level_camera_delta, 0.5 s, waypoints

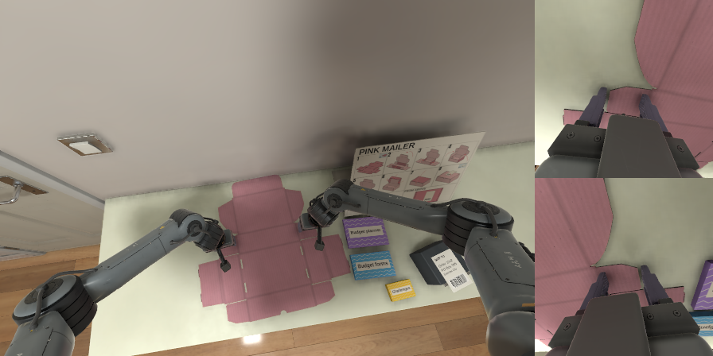R 155 913 183, -6 100 -1, 99 6 15, 60. L -154 913 119, 6 100 2, 96 -6 26, 60. Base. Head -12 68. Camera 928, 0 92 38, 100 0 0

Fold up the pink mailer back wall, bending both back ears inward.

R492499498500500500501 L508499501500500499500
